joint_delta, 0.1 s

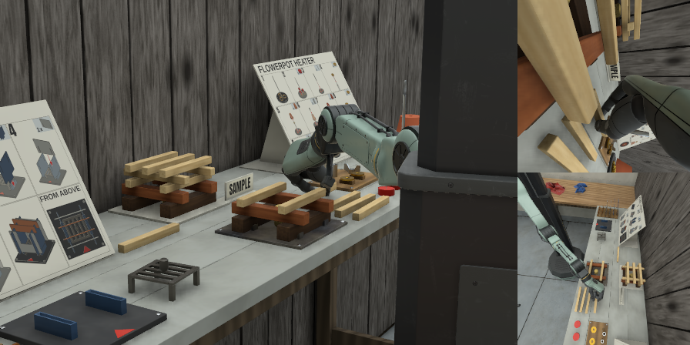R joints -34 30 65 -2 -40 -56, 733 412 33, 69 -17 -71, 24 97 0, 2, tips 20 41 149, 22 71 151, 8 52 84, -13 48 75. Torso joints 670. Base. Camera -994 29 488, 93 28 -23, 29 -96 0

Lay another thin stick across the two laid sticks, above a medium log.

R512479585590433393498t501510497i501490496m500500496r500500497 B500500500
